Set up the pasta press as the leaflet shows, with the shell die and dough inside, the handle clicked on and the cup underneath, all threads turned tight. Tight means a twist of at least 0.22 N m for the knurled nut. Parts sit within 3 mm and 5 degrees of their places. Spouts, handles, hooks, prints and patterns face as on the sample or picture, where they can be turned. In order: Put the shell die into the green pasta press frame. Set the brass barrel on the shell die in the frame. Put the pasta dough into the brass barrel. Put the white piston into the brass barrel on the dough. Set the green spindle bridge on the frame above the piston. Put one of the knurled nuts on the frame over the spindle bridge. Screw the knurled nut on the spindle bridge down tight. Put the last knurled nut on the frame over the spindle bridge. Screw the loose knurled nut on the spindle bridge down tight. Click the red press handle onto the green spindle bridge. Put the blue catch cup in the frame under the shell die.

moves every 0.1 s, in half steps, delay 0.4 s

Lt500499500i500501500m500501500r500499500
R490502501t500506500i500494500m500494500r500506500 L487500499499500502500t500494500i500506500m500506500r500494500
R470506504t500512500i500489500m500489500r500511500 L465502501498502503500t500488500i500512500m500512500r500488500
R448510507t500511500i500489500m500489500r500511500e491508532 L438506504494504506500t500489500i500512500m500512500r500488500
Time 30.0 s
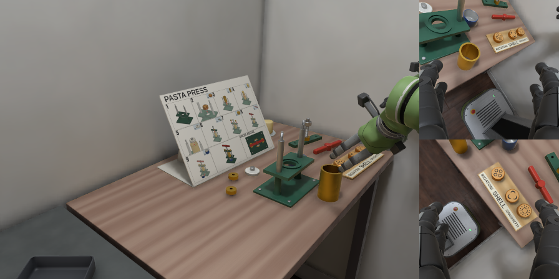C522 R645580501447584490479499598126t518426647i518574647m482574647r482426647e707570450 L589580437510566574591463521126t518574647i518426647m482426647r482574647e650575390

R431512509t500509499i500490499m500490499r500511499 L415510504491504508500t500491500i500511500m500511500r500489500
R422514511t500506500i500489500m500489500r500511500 L401510504491504511500t500494500i500511500m500511500r500489500
R421514510t500505500i500489500m500489500r500511500 L397508504491504511500t500495500i500511500m500511500r500489500
R433510508t500505500i500488500m500488500r500512500 L400496506490506513500t500495500i500511500m500511500r500489500
R455506507t500507500i500489500m500489500r500511500 L403480509489506515500t500493500i500511500m500511500r500489500
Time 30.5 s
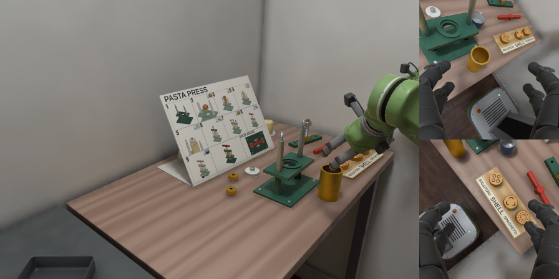C522 R637582502448584489479499598108t518438647i518562647m482562647r482438647e706571454 L579581437510569572592467520107t518562647i518439647m482439647r482561647e642576389

R475504504t500508500i500489500m500489500r500511500 L408462512488504514500t500492500i500511500m500511500r500489500
Rt500508500i500488500m500488500r500512500 L414448513487506515500t500491500i500512500m500512500r500488500
Rt500509500i500488500m500488500r500512500 L434444504487506518500t500491500i500512500m500512500r500488500
Rt500509500i500495500m500495500r500505500 L461444484487506518500t500491500i500512500m500512500r500488500
Rt500509500i500495500m500495500r500505500 L479444472486508517500t500492500i500505500m500505500r500495500
